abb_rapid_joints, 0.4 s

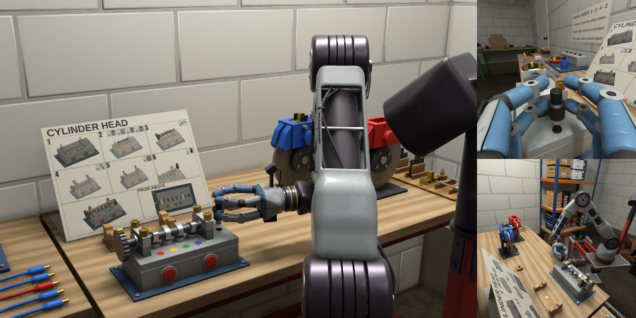R joints 102 38 120 75 96 -69, 468 -442 132, 100 7 -1, 7 -100 1, 17, tips 18 -16 147, 18 17 147, -18 18 147, -18 -18 147. Torso joints 277. Base. Camera 550 650 591, -11 -95 -30, -99 12 -1
MoveAbsJ [102.1,37.9,120.3,75.0,95.5,-69.3], vmax, fine, tool0;
g_MoveTo 17.1;
Set_thumb [18.2,-16.2,146.6];
Set_index [18.4,16.9,146.8];
Set_middle [-18.4,17.5,146.9];
Set_ring [-18.4,-17.8,146.9];
Set_torso [277.2];
Set_base [0.0,0.0,0.0];

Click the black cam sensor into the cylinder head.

MoveAbsJ [102.3,38.0,120.1,74.5,95.0,-68.9], vmax, fine, tool0;
Set_thumb [18.3,-16.8,146.6];
Set_index [18.4,16.9,146.9];
Set_middle [-18.4,8.5,144.0];
Set_ring [-18.4,-8.8,143.9];
Set_base [0.1,0.1,0.0];
